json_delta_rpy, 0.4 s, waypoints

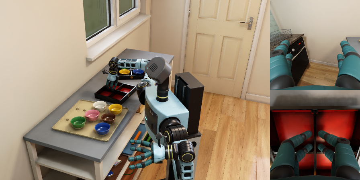R 186 -662 869, 10 -10 -99, -71 -70 0, 13, tips 18 -14 131, 19 15 131, -19 14 131, -19 -14 131. L 341 378 1131, 94 -32 -7, -33 -93 -14, 112, tips 19 66 131, 19 -66 131, -19 -66 131, -19 66 131. Base. Camera 603 1221 1928, -27 -83 -49, -95 31 0

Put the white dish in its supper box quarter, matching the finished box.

{"right": {"position": {"x": 0.2, "y": 0.0, "z": 61.1}, "grip": 0.37, "thumb": {"thumb_x": 0.0, "thumb_y": -19.0, "thumb_z": 0.0}, "index": {"index_x": 0.0, "index_y": 18.1, "index_z": 0.0}, "middle": {"middle_x": 0.0, "middle_y": 19.0, "middle_z": 0.0}, "ring": {"ring_x": 0.0, "ring_y": -19.0, "ring_z": 0.0}}, "left": {"position": {"x": 0.0, "y": 0.0, "z": -0.2}}, "base": {"forward": -0.1, "left": -0.1, "turn_left": 0.0}}
